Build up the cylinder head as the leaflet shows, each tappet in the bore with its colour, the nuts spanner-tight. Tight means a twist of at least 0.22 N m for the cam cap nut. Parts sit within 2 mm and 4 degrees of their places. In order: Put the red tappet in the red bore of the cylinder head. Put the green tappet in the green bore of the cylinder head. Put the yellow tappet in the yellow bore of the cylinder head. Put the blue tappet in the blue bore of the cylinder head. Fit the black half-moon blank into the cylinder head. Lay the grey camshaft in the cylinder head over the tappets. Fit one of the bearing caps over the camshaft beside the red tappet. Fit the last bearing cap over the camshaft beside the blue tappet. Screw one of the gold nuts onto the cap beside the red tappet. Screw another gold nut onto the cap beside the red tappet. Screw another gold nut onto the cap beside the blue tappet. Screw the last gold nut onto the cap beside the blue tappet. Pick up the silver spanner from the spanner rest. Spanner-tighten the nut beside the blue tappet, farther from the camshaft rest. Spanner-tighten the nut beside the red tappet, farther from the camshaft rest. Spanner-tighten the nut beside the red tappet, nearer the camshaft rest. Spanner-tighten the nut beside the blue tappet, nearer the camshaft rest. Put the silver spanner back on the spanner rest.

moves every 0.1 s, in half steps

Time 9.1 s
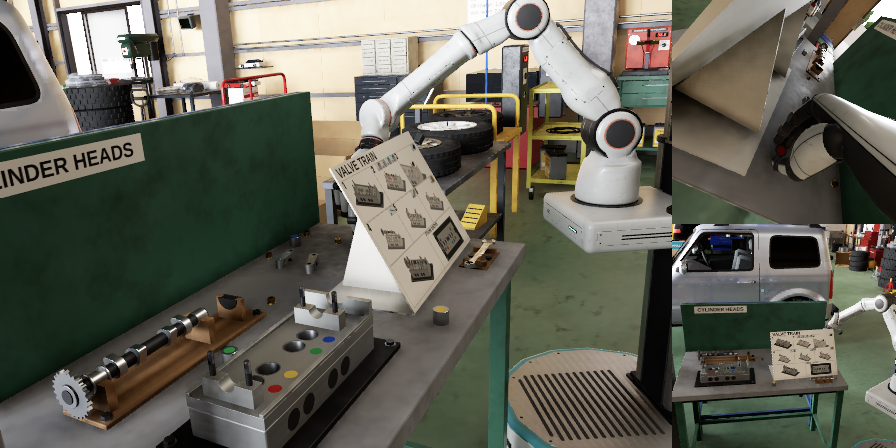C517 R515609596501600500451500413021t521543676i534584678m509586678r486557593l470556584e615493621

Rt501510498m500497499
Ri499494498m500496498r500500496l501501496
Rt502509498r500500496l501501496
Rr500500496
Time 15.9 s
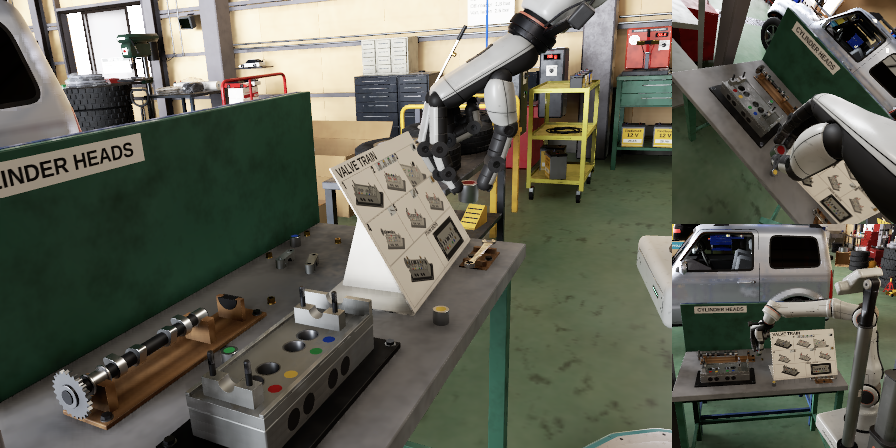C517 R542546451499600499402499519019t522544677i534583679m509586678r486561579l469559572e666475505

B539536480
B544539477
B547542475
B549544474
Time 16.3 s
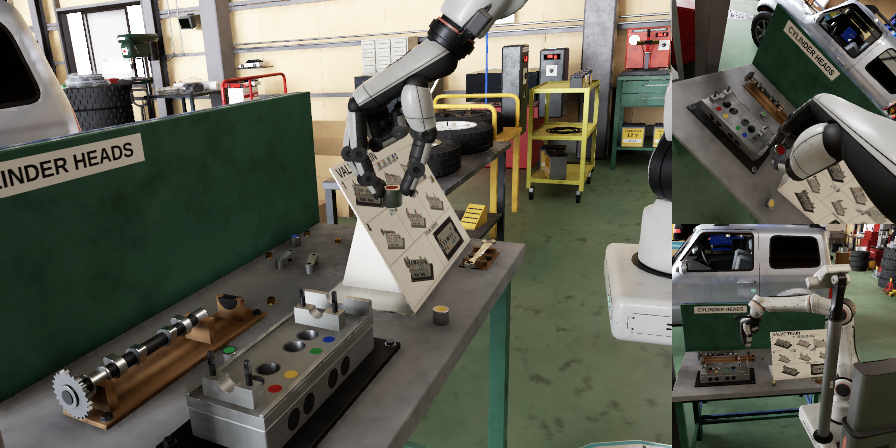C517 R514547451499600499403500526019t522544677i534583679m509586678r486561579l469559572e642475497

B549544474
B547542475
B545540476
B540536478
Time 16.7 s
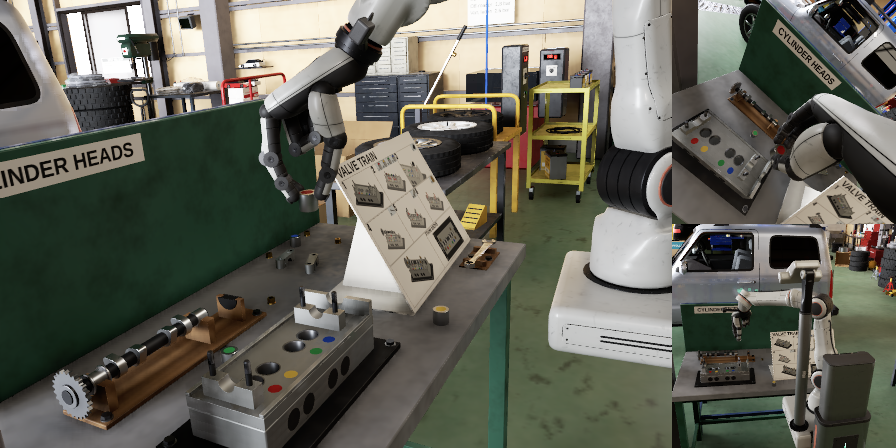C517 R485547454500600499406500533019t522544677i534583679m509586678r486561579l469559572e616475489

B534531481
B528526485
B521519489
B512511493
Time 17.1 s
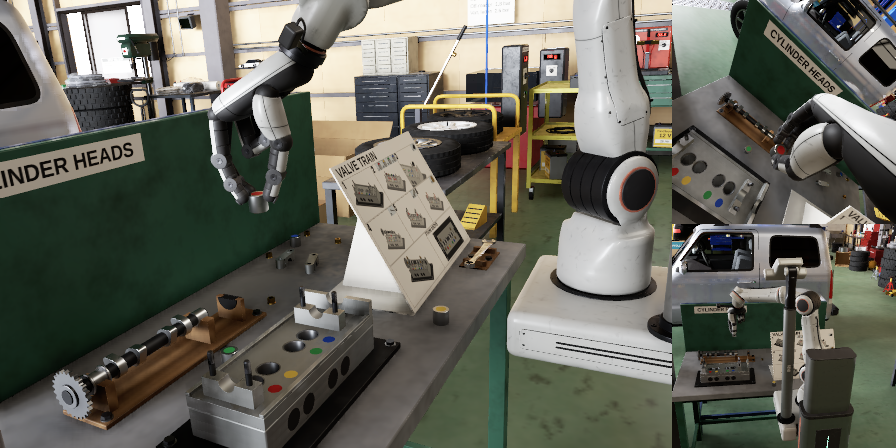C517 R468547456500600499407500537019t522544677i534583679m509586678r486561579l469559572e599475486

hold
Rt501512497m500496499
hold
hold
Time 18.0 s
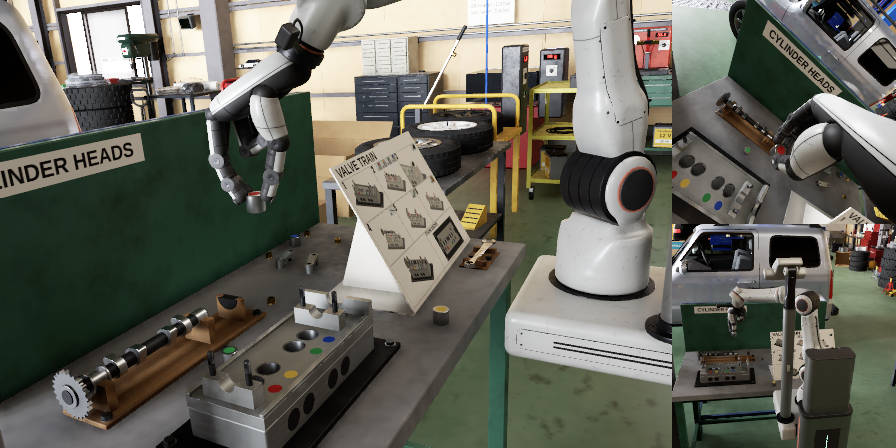C517 R468548455500600499407500538019t521544677i534583679m509586678r486561579l469559572e598475485

R502550457502512499500
R503564442500514500500
R504578427500518500500
R504578420500520500500
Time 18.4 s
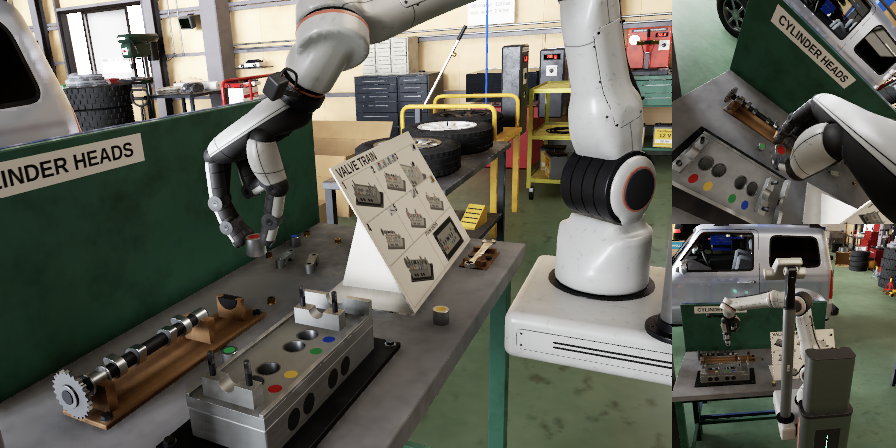C517 R468562443500600500412500548019t521544677i534583679m509586678r486561579l469559572e590477479

R503580416500522500500
R501578417498522501500
R501574417498522501500
R500566426498522501500
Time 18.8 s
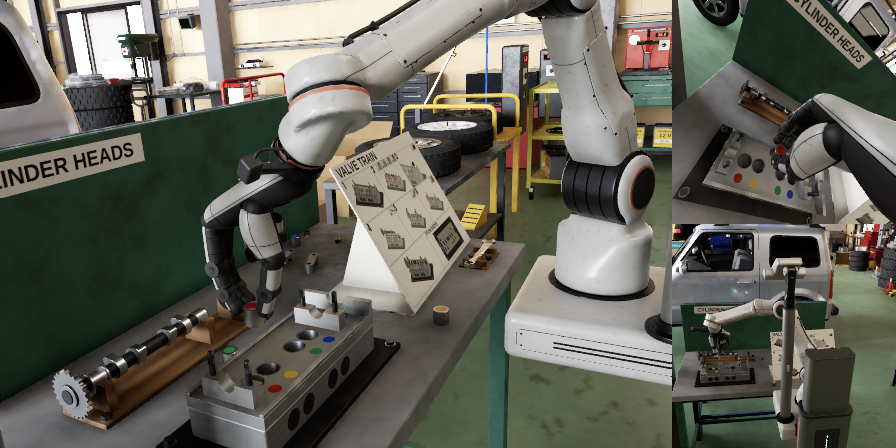C517 R468579424500600500422500562019t521544677i534583679m509586678r486561579l469559572e578484466

R499556443498518501500
R499538466499512503500
R501518485
hold
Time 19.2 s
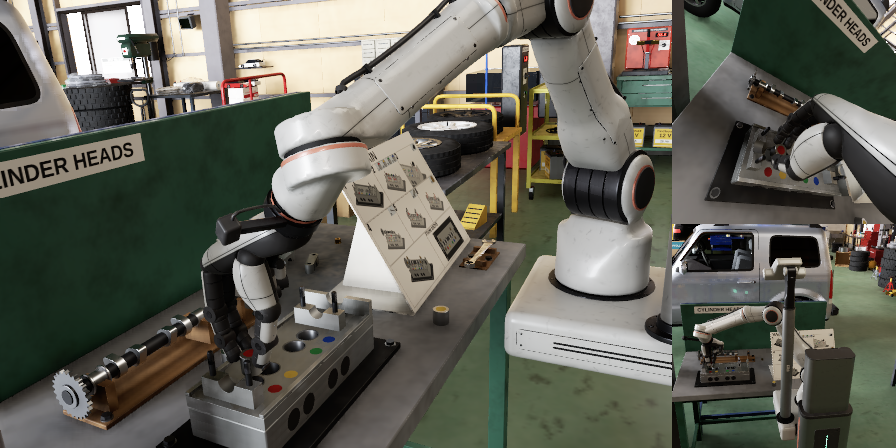C517 R468589415499600500429499570019t521544677i534583679m509586678r486561579l469559572e572490458

hold
hold
hold
hold
R503498501500502500500
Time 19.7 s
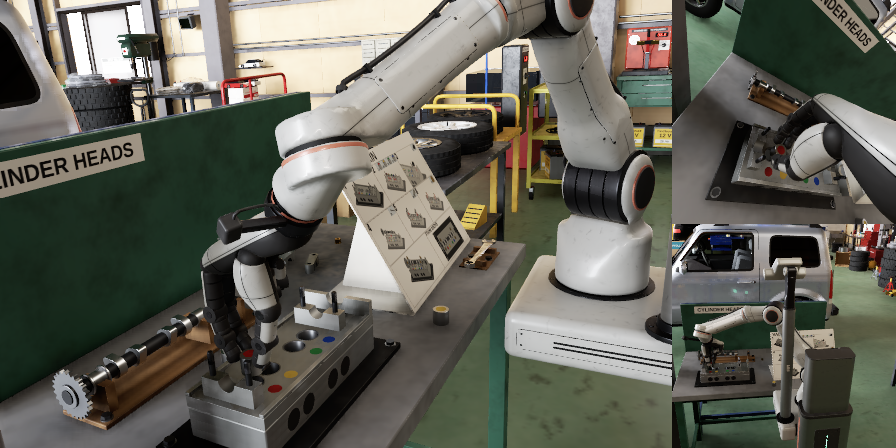C517 R468588415499600499428500570019t521544677i534583679m509586678r486561579l469559572e572490458

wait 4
R501498502
hold
R501498504
hold
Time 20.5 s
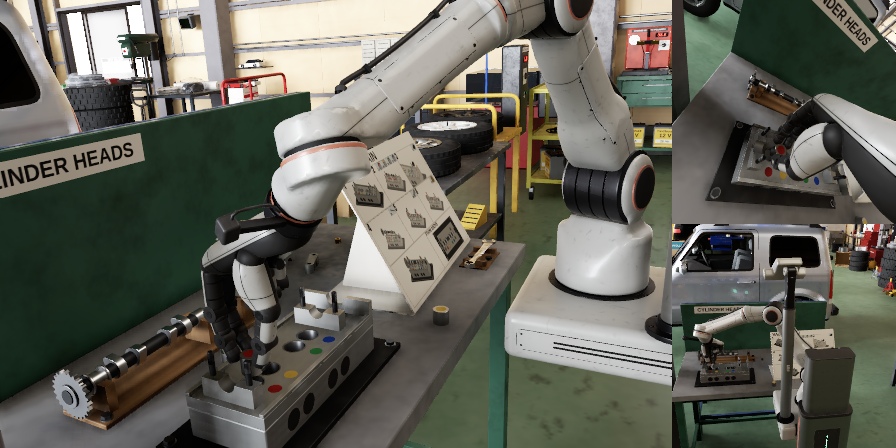C517 R468588415499600499429500570019t521544677i534583679m509586678r486561579l469559572e572490458

hold
hold
R499510498
R499524496
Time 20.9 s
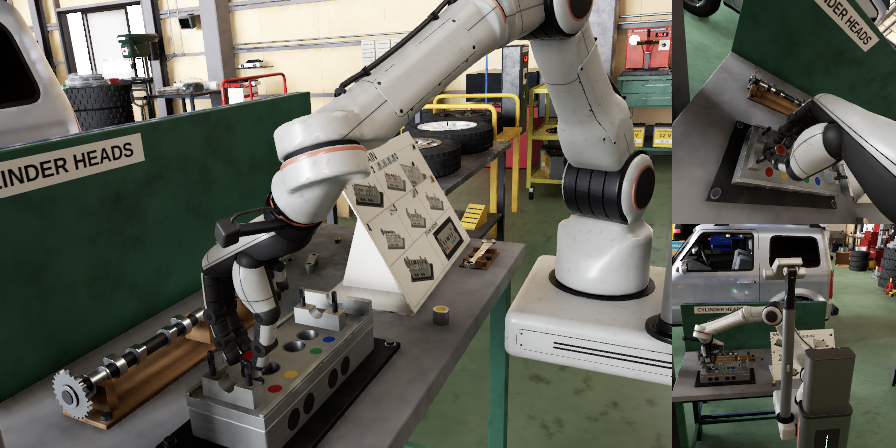C517 R468590415499600499429500570019t521544677i534583679m509586678r486561579l469559572e571490458

R499528498
R500524500
R503512501
hold
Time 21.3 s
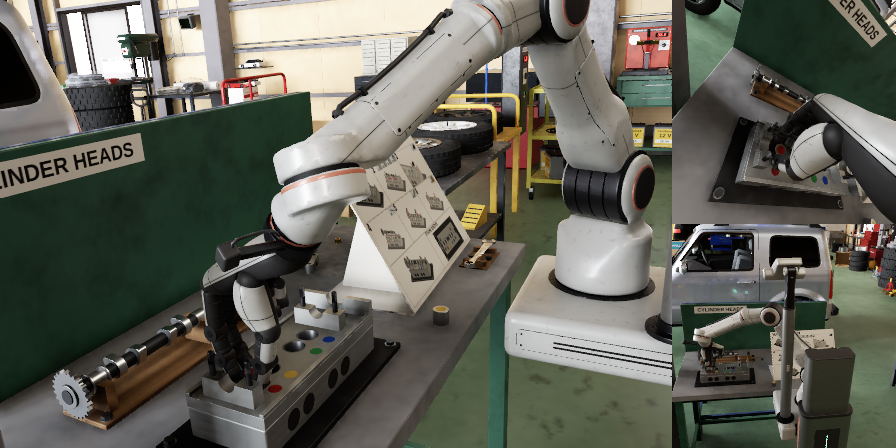C517 R467595415499600499429500570019t521544677i534583678m509586678r486561579l469559572e570492456

hold
hold
hold
R501498502t501506499i499496499m500498499
Rt501500500i500499500m500499500
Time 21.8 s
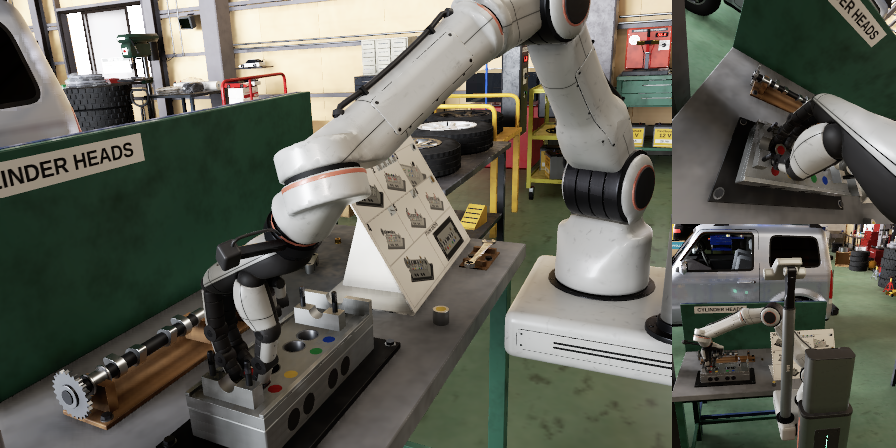C517 R467595415499600499429500570020t521544677i534584679m509586678r486561579l469559572e570492456

Rt500499500i500501500m500501500
Rt500499500i500502500m500502500
Rt500499500i500503500m500503500
Rt500498500i500503500m500503500
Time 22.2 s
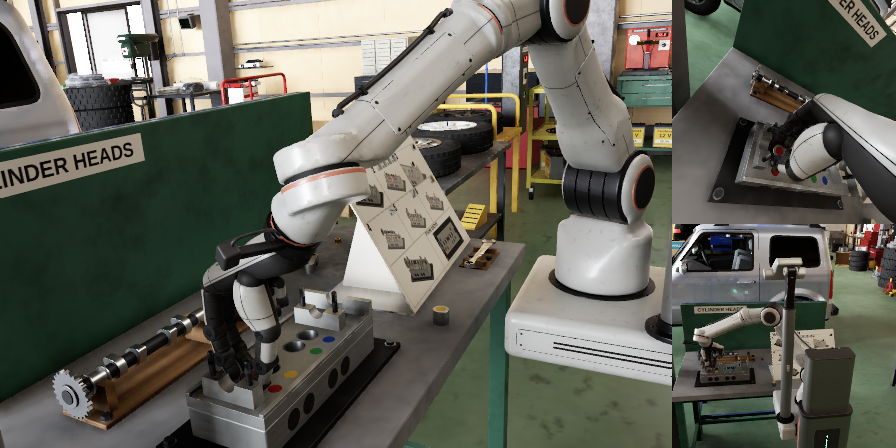C517 R467595415499600499429500570024t522542677i534586679m509588678r486561579l469559572e570492456

Rt500496500i500508500m500506500r500500504l500499502
Rt500498500r500499506l501497508
Ri500505499r500498505l501498505
Rr500497508l501498508
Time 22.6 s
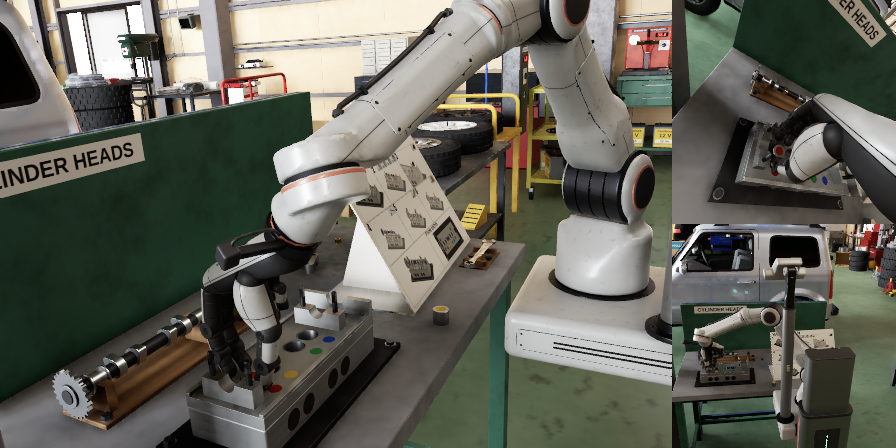C517 R467595415499600499429500570033t522539677i534593678m509594678r486560585l469557578e570492456

Rr500499505l501499506
Rr500500505l501499506
Rr500500503
hold
Rr500499502
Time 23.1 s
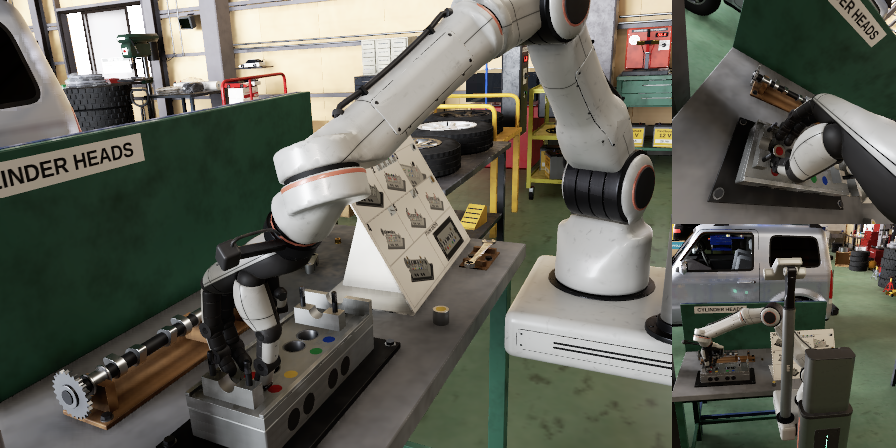C517 R467595415499600499429500570033t522539677i534593678m509594678r486559592l470555584e570492456

hold
Rr500499502
R503488501t500495499i500505500m500505499r500499501
R501474502t500493499i500507500m500506499
R494464513498502501500t500494500m500506500
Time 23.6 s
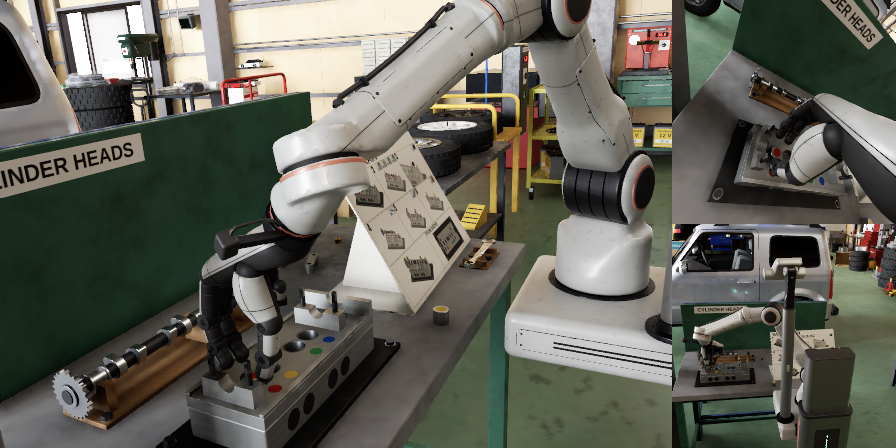C517 R467591415499600499429500570043t521534676i534599678m509598677r486557594l470555585e570491457

R484470533498504501500
R471476561497510499500
R457482589497516499500
R450494606499526498500
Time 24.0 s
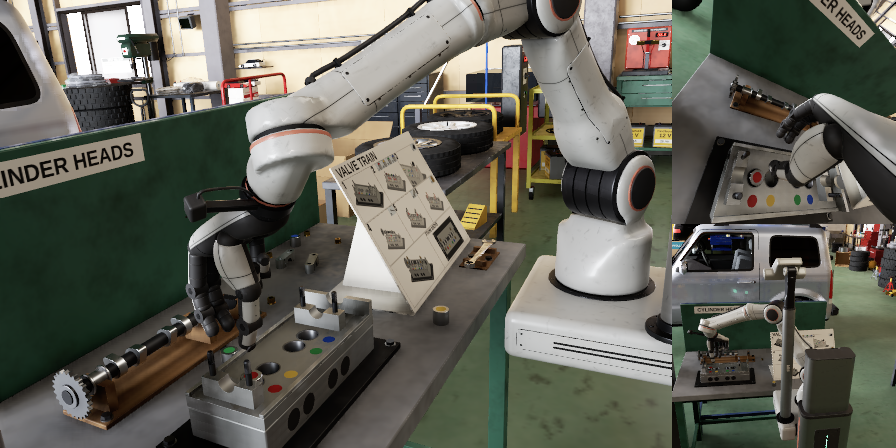C517 R459587430499600497436502577047t521533677i534600678m509600678r486557594l470555585e569490462

R455512615501536497500
R464538610502544499500
R477558603504550499500
R489566578504542499500
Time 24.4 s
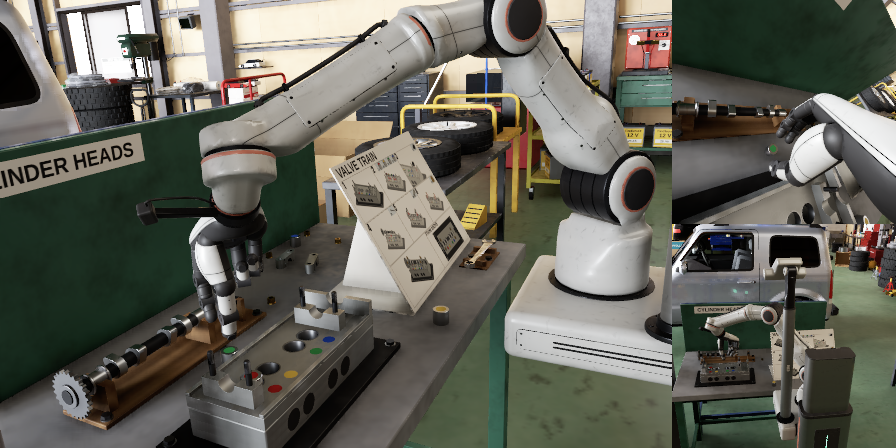C517 R453594451501600497461503592047t521533677i534600678m509600678r486557594l470555585e559495466

R496560544504526501500
R502542518504512501500
R504518505503504501500
hold
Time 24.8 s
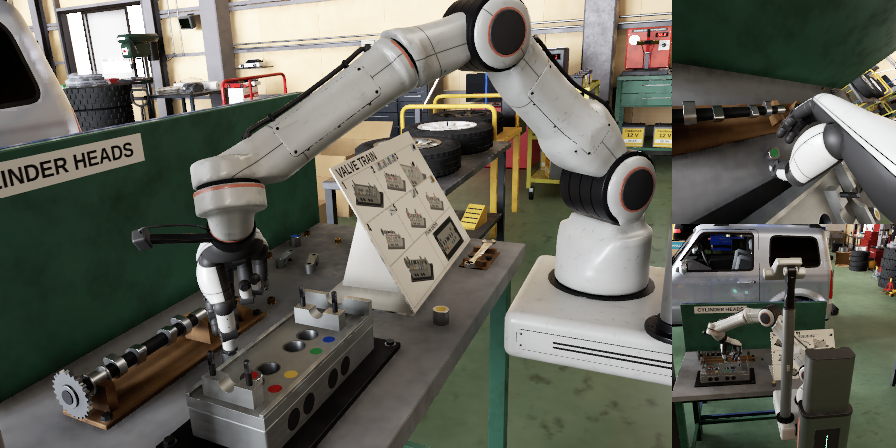C517 R452603457500600499473501596047t521533677i534600678m509600678r486557594l470555585e553500465

hold
hold
hold
R502512499
R502526499
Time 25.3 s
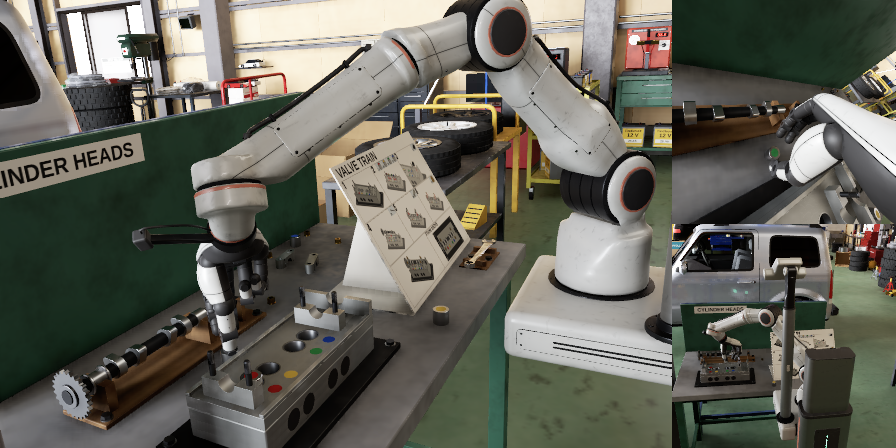C517 R452604457500600499473501596047t521533677i534600678m509600678r486557594l470555585e553500465

R503530501
R503524501
R503512501
hold
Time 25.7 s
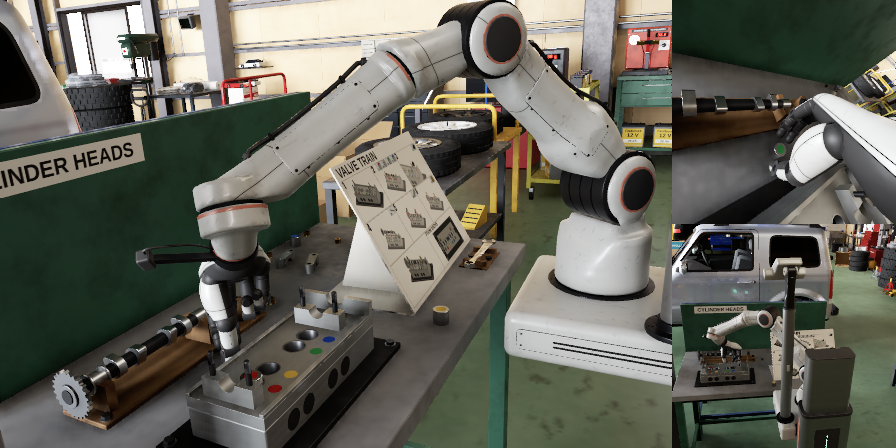C517 R452610457500600499473501596047t521533677i534600678m509600678r486557594l470555585e552502464

hold
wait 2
Rt500507500i500496500m500495500
hold
Rt500507500i500496500m500495500
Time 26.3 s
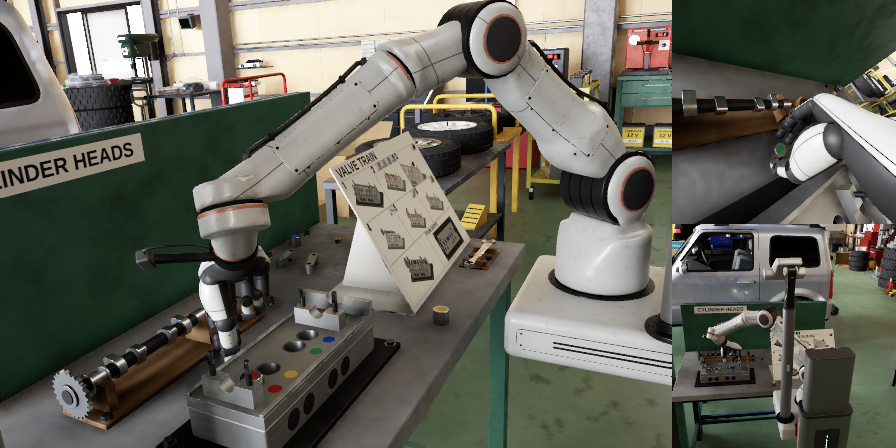C517 R452610457500600499473501596039t522538677i534597678m509597678r486557594l470555585e552502464

Rt500505500i500496500m500495500
Rt500505500i500496500m500495500
Rt500504500i500496500m500495500
Rt500505500i500496500m500495500
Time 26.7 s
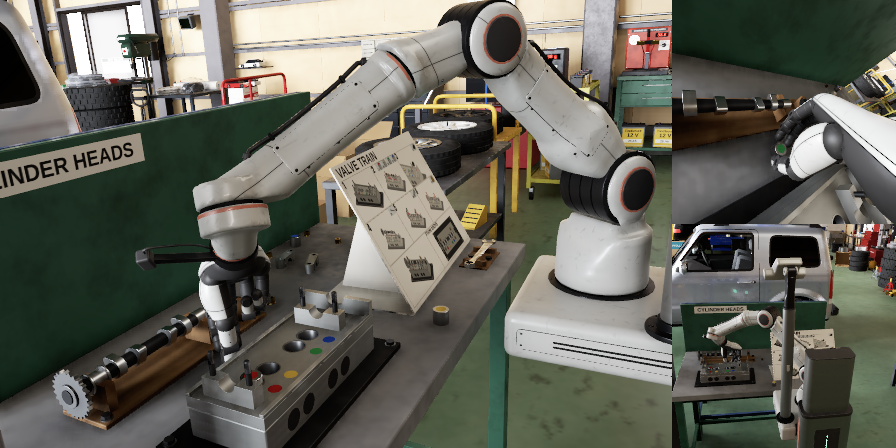C517 R452610457500600499473501596026t522544677i534592678m509590678r486557594l470555585e552502464

Rt500505500i500496500m500495500
Rt500505500i500496501m500494500
Rt499500499i500496500m500500499
Ri500498500m500500499
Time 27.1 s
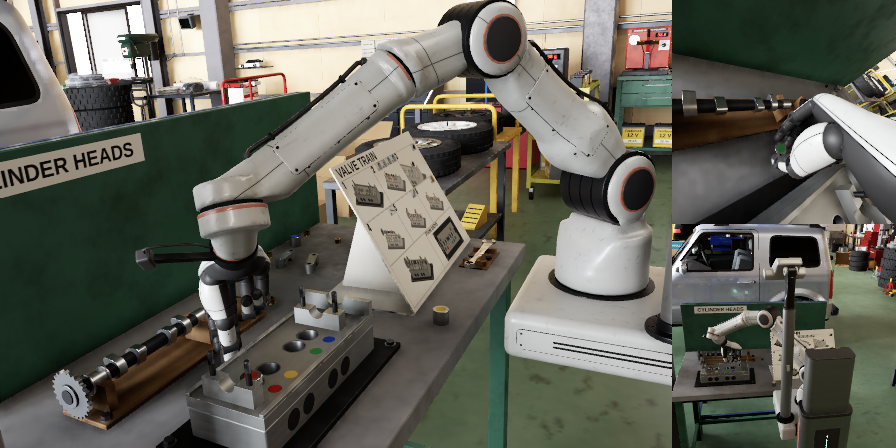C517 R452610457500600499473501596022t522545677i534588678m509588678r486557594l470555585e552502464

Rt500507498i499498499m500496498r500500499l500500499
Rt501513497i499497499m500494498r500500496l501500496
hold
Rr500500496l501501496
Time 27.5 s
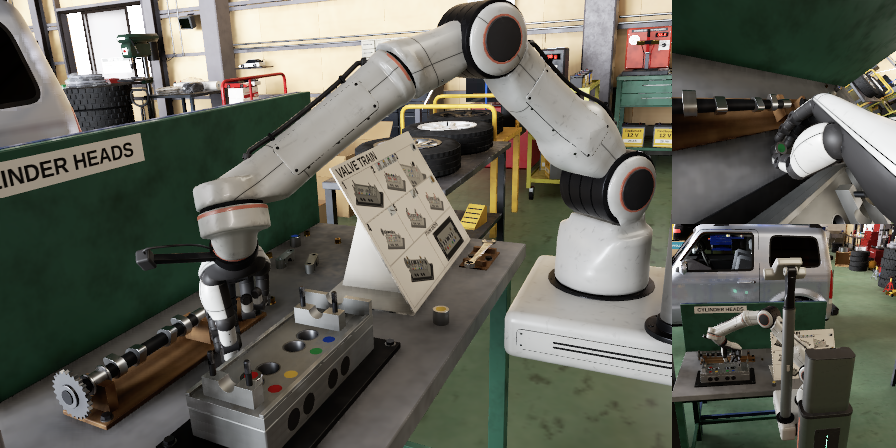C517 R452610457500600499473501596020t522547677i534588678m509588678r486557590l470556581e552502464

Rr500500496l501501496
Rt501510498r500500496
Rr500501496l501501497
Rr500501496l500501497
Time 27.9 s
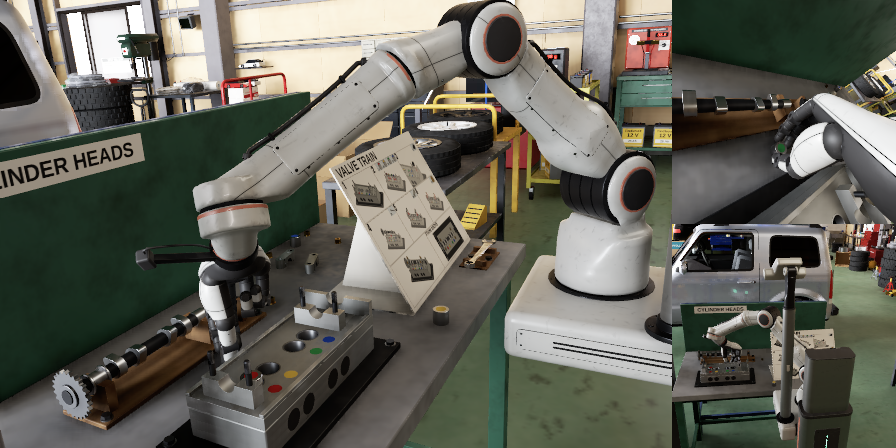C517 R452610457500600499473501596020t522547677i534589678m509588678r486557585l470557577e552502464

R504486501
R509462501500498500500r499501496l500501497
R520434497501492502500
R539408491503484501500
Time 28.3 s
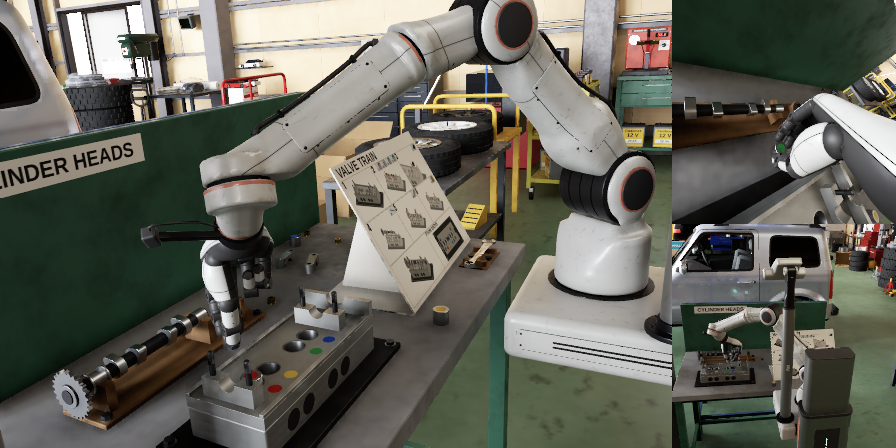C517 R454603457500600499470500596020t522547677i534589678m509588678r486558582l470558574e556498466

R558404473503474501500t500511497i499495498m499494498r500502498l500501498
R573414453502460499500t500512496i499494498m499493498
R582444437502452499500t500514496l500501499
R586478430499450498500r499502499
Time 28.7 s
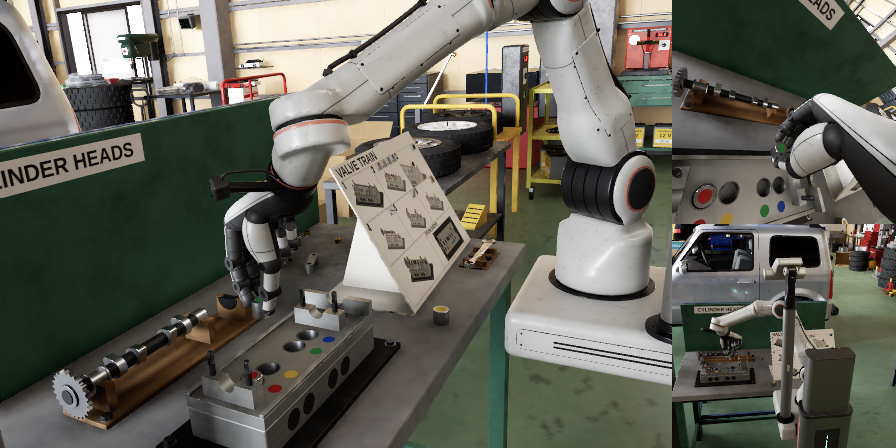C517 R471585445498600501441498581019t522548677i534588678m509587678r486560580l469559572e575484470

R573506436499460496500
R550522455497476499500
R529524475497488499500
R512510492
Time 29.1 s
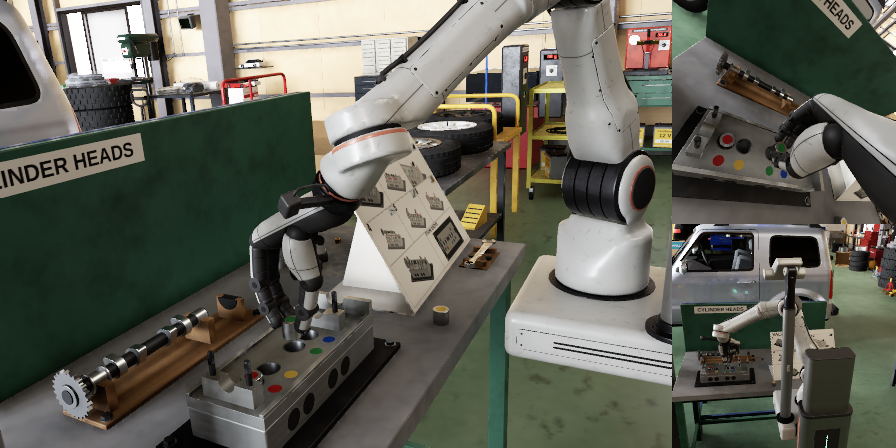C517 R480589436499600500428499569019t522548677i534588678m509587678r485561579l469560572e584480471

hold
Rt500509498i499496499m500494498
hold
hold
hold
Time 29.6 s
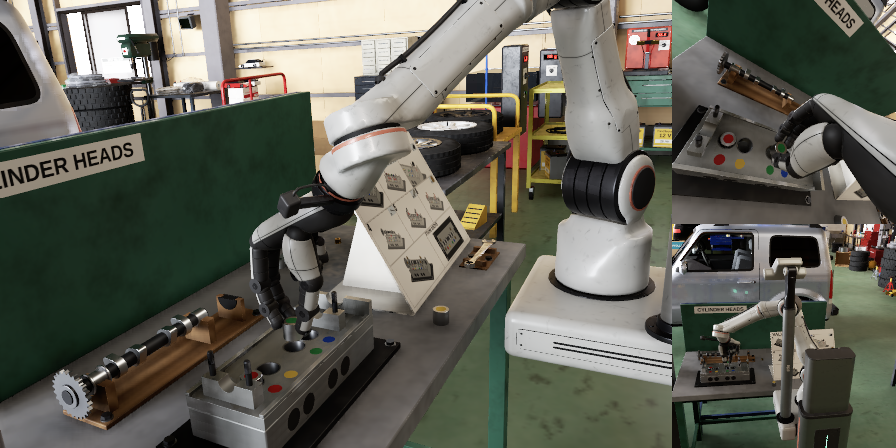C517 R480589436500600500428500570020t522547677i533589678m509587678r485561579l469560572e584480471

hold
R501512502
R500526500502502499500
R500530500
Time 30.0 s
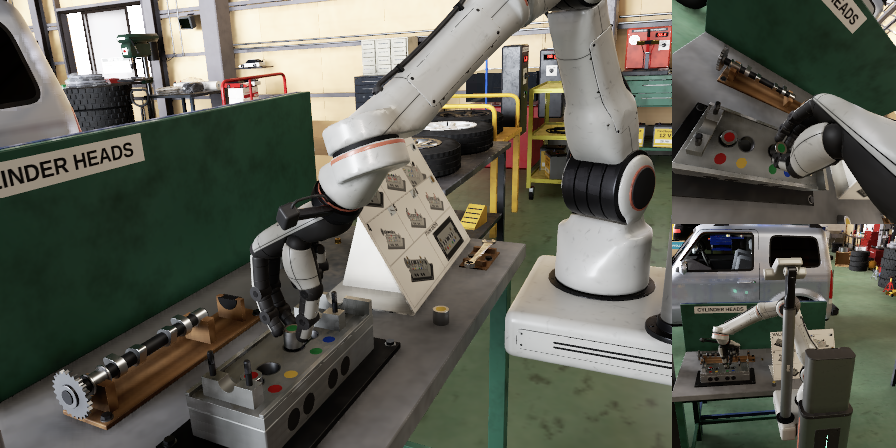C517 R480593436500600501429500570020t522547677i533589678m509587678r485561579l469560572e583481470

R501522502
R501512502
hold
hold
Rt500510497i500496499
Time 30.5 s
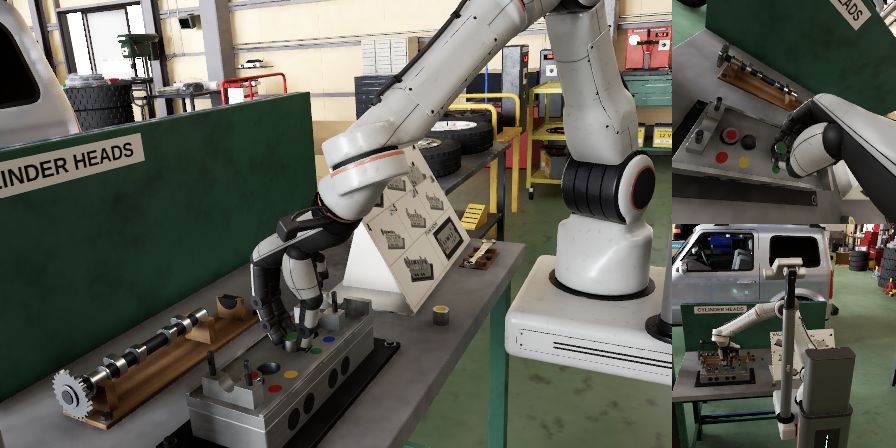C517 R480595436500600501429500570020t522547677i533588678m509587678r485561579l469560572e581482469

hold
Rt500512497i500495499
Rt499510497i499496499
hold
Rt500507498i499497499m500496498
Rt500502500i500499500m500499500
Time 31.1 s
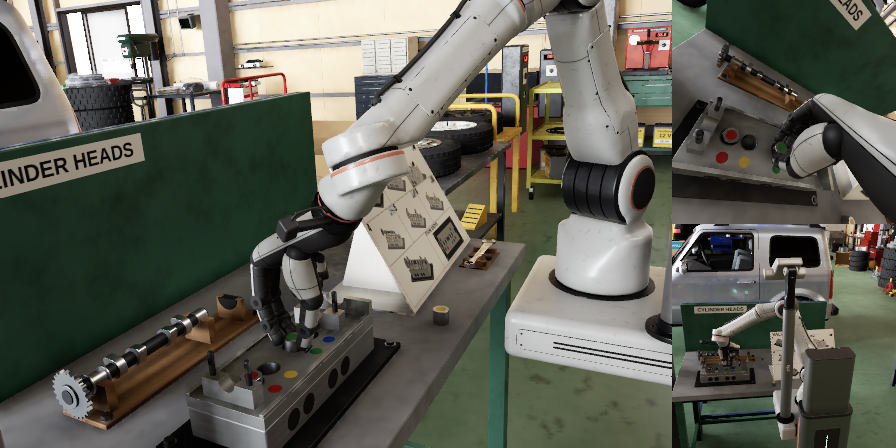C517 R480595436500600501429500570020t521547677i534588678m509587678r485561579l469560572e581482469

Rt500499500i501500500m500501500
Rt500499500i500501500m500501500
Rt500498500i500502500m500502500
Rt500498500i500503500m500502500
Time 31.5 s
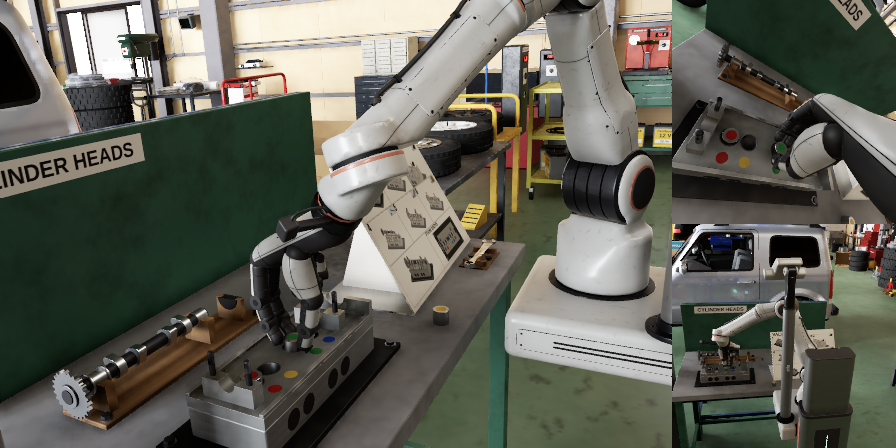C517 R480595436500600501429500570023t521546677i534590678m509589679r485561579l469560572e581482469

Rt500493500i500506500m500505500r500499502l500499502
Rt500492500i500504500
Rt500492500i500501500m500502500r500497508l501497507
Rm500500499r500498505l502496506
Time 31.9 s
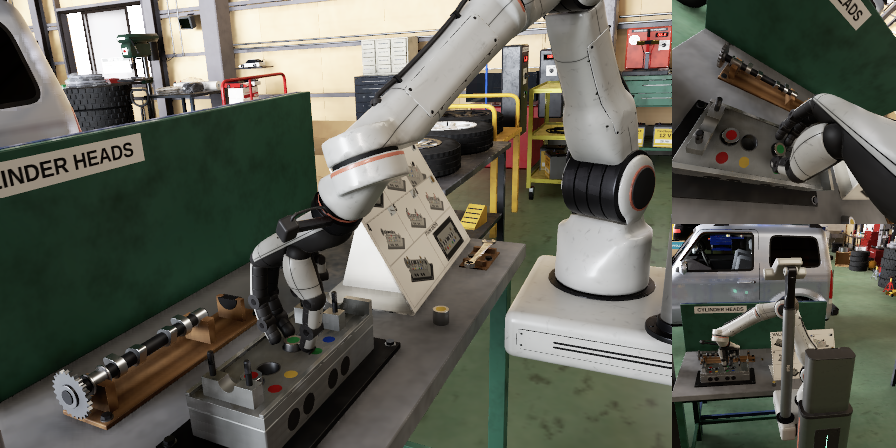C517 R480595436500600501429500570034t521539677i534594678m509594679r486559583l469558575e581482469

Rr501496506l501498507
Rr500498505l501499505
Rt500500499r500498504l500501504
Rr500500503l501500503
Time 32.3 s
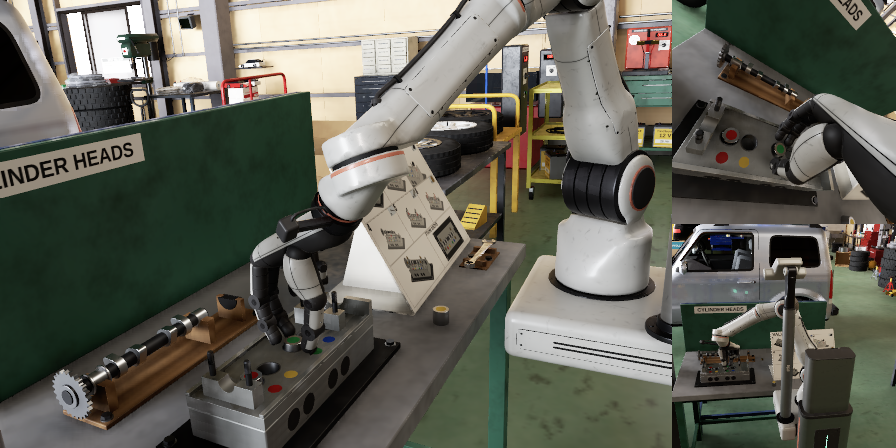C517 R480595436500600501429500570035t521537677i534593678m509593678r486556590l470555583e581482469

Rt500501500r500501502
R503496501t500498501i499504500m500504500r500501502
R503478501t500495501i499507500m500507500r500501502
R503458503
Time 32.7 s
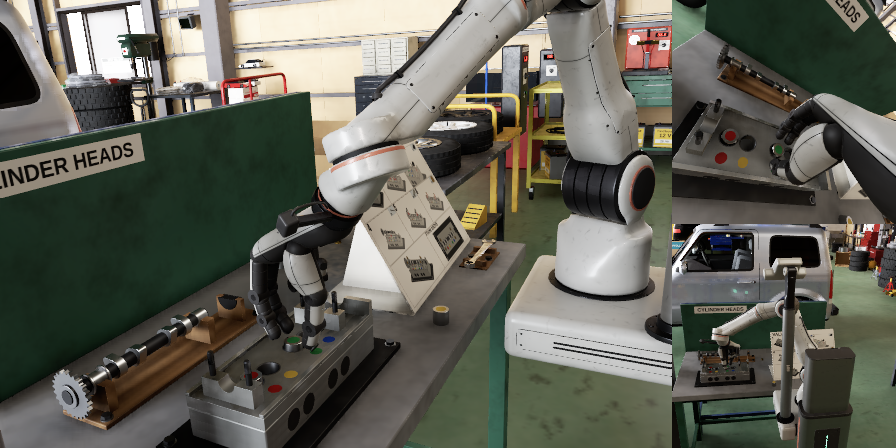C517 R480594436500600501429499570040t521536677i533597678m509597678r486556593l470556584e582481469

R513438506500506500500
R528428514500514500500
R552432528500526500500
R573450546500540500500
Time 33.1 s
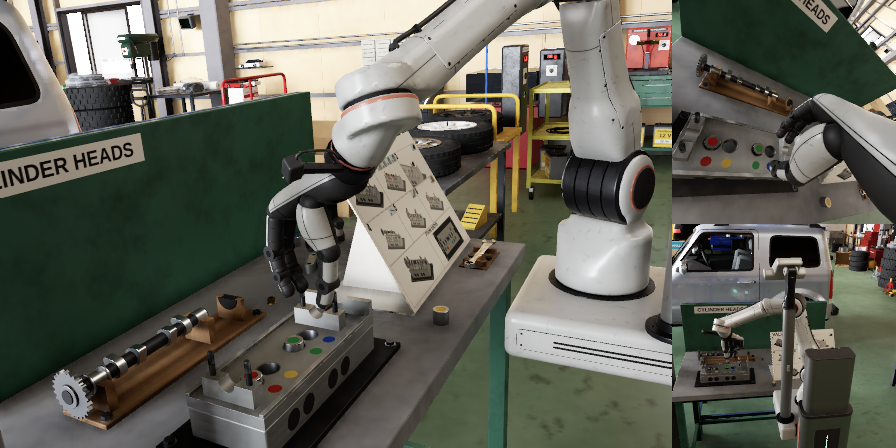C517 R488578441499600500440499580047t521533677i533600678m509600678r486557593l470556584e589478474

R589470562502550499500
R597490570502552499500
R597510576501554497500
R593524580502556495500
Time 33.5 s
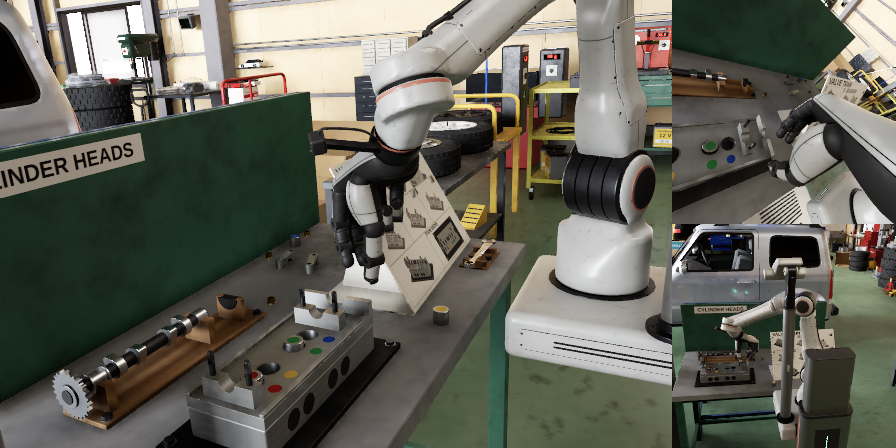C517 R506577453498600500470500595047t521533677i533600678m509600678r486557593l470556584e599475481

R591536578502556493500
R588544577501556496500
R583550575501556497500
R580560572501556496500
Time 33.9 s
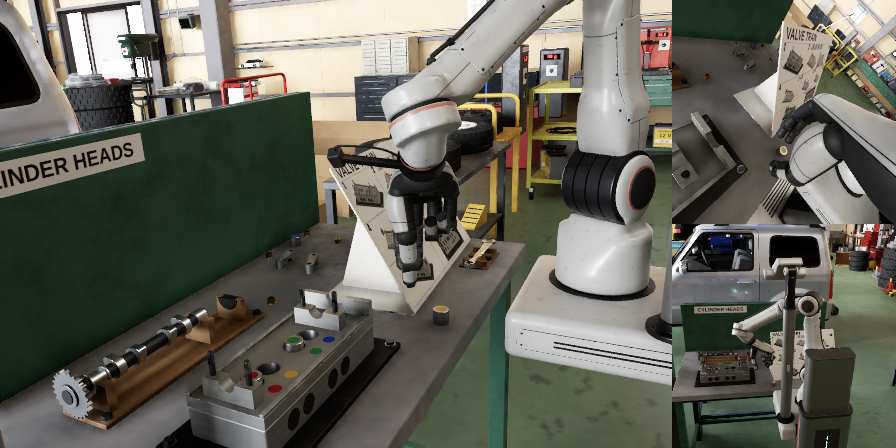C517 R525586470500600499512501599047t521533677i533600678m509600678r486557593l470556584e604474486

R571566564499552498500
R565570558499550498500
R545558539502536499500
R529546522502522499500
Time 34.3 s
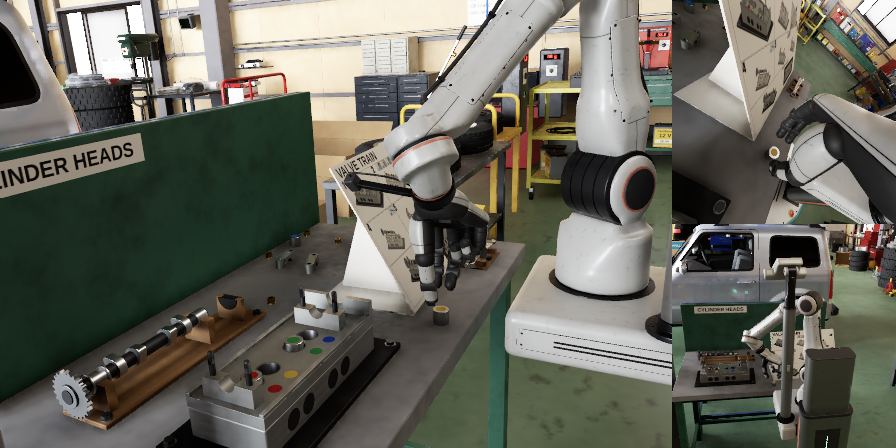C517 R539602481500600499547501588047t521533677i533600678m509600678r486557594l470556584e602474486

R514526510502510499500
R506506504499504498500
hold
hold
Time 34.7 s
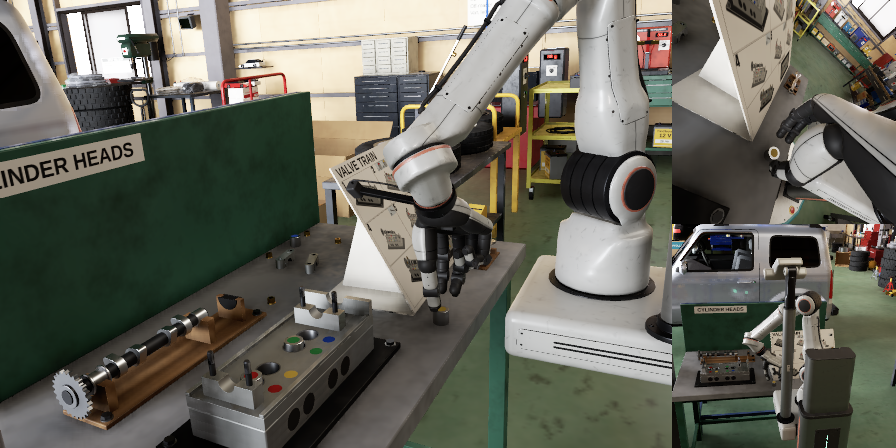C517 R540604482500600498550501587047t521533677i533600678m509600678r486557594l470556584e601474485

hold
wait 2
R500514500501498502500
R498528501
R500530500
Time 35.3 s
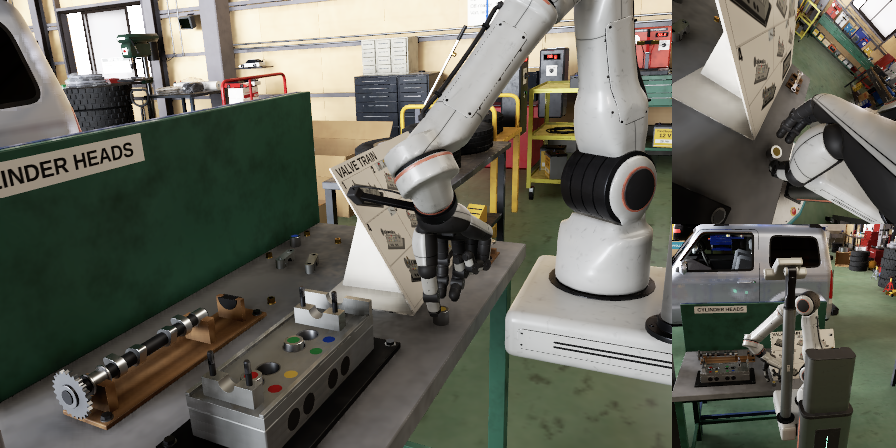C517 R539606482500600499549501587047t521533677i533600678m509600678r486557594l470556584e598475484

R501524502500500500500
R501514502
hold
R503498501
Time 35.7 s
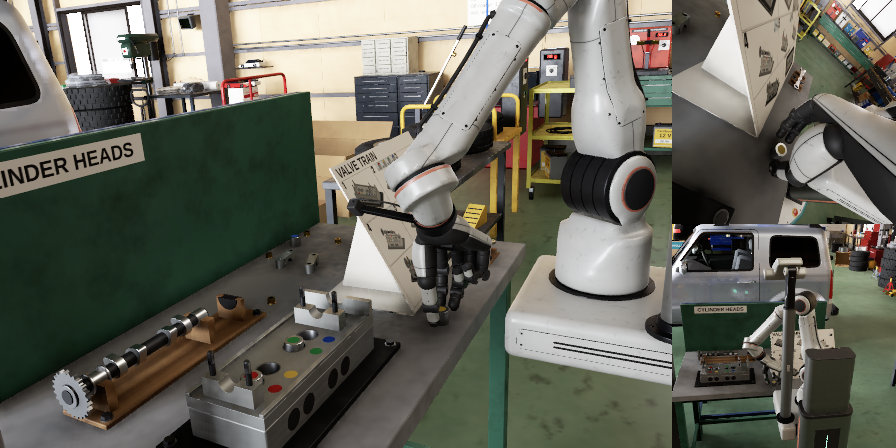C517 R539610482500600499549501587047t521533677i533600678m509600678r486557594l470556584e596475483

hold
hold
hold
Rt500508500i500494500m500495500
hold
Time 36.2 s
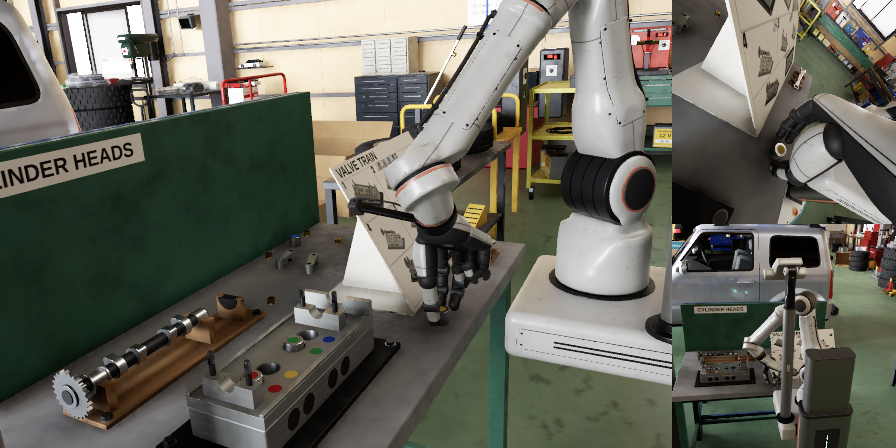C517 R539610482500600499549501587045t521534677i533599678m509600678r486557594l470556584e596475483

Ri500494500m500495500
Rt500506500i500494500m500495500
Rt500505500i500494500m500495500
Rt500505500i500494500m500495500
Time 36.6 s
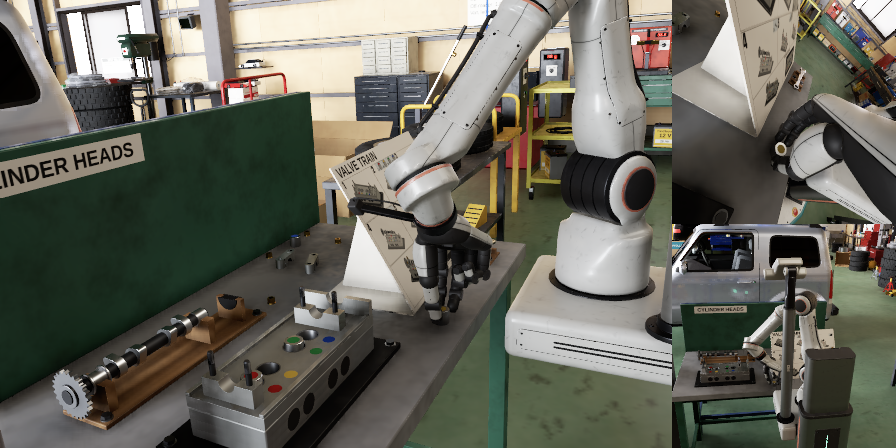C517 R539610482500600499549501587028t521543677i533591678m509592678r486557594l470556584e596475483

Rt500505500i500494500m500495500
Rt500502500i500494500m500495500
Rt500500499i500499499m500495500
Rt500503499i500497499m500499500
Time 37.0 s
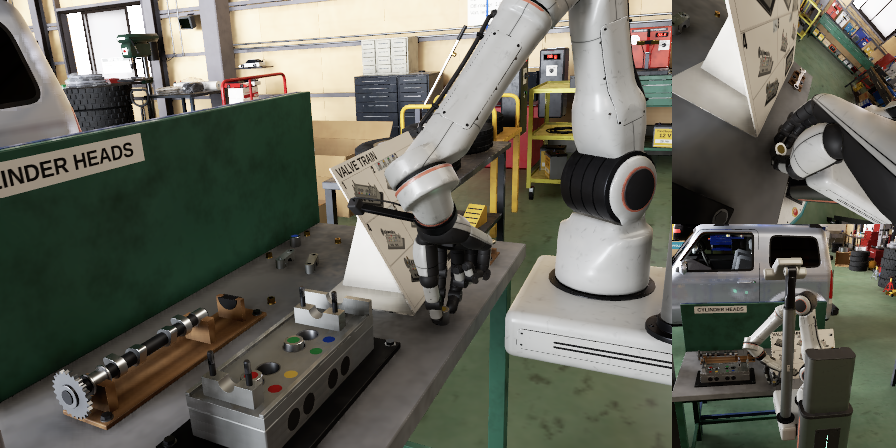C517 R539610482500600499549501587022t521543677i534587678m509587678r486557594l470556584e596475483

Rt501509498i500496499m500499499r500500499l500500499
Rt501514497i499493499m500498498r500500496l500500496
Rt501512497m500497498l501500496
Rm500496498r500500496l501501496
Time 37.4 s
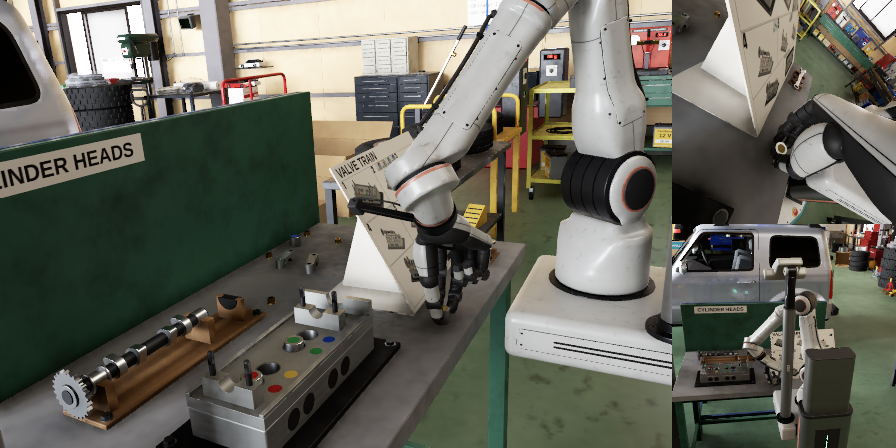C517 R539610482500600499549501587020t520546677i534586679m509587678r486557590l470556581e596475483

Ri499493498r500500496l501501496
Rr500500496
Rt502510498r500501496l500501497
Rm500496499r500501496l500501497
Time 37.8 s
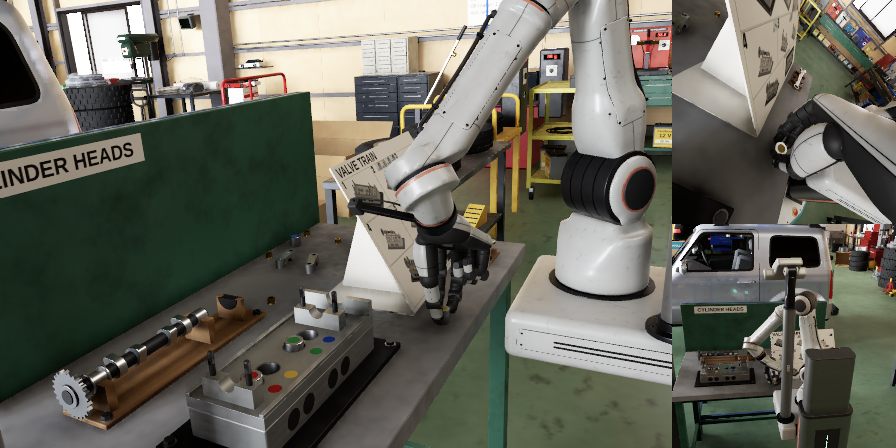C517 R539610482500600499549501587019t521546677i534586679m509587677r486557586l470557577e596475483

hold
Rr499501496l500501497
hold
R499502503
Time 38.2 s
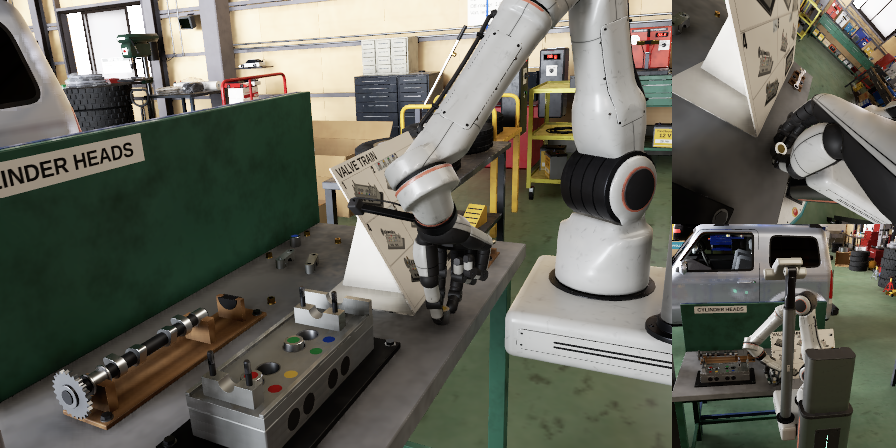C517 R539610482500600499549501587020t521546677i534586679m509587678r486558581l469558574e596475483

Rt503510497r500502499l500501498
hold
Rt503512496i498492497m500496498r500502499l500501499
Rt503514496m500495498r499502499
